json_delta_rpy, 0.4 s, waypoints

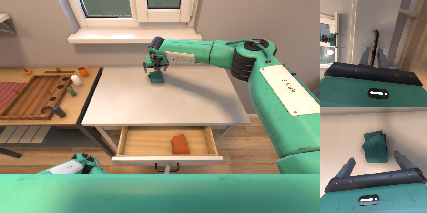R 781 27 879, 42 7 -90, 17 -98 0, 110. L 254 -37 692, 95 -26 -17, -17 0 -98, 24. Base. Head 0 53. Camera 128 0 1376, 60 0 -80, 0 -100 0

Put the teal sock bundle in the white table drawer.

{"right": {"position": {"x": 27.7, "y": -2.8, "z": -51.4}, "rotation": {"roll": -0.1, "pitch": -1.1, "yaw": 0.7}}, "left": {"position": {"x": 0.5, "y": 0.2, "z": -0.2}, "rotation": {"roll": 0.2, "pitch": 0.0, "yaw": 0.0}}, "base": {"forward": -0.2, "left": 0.0, "turn_left": 0.0}}
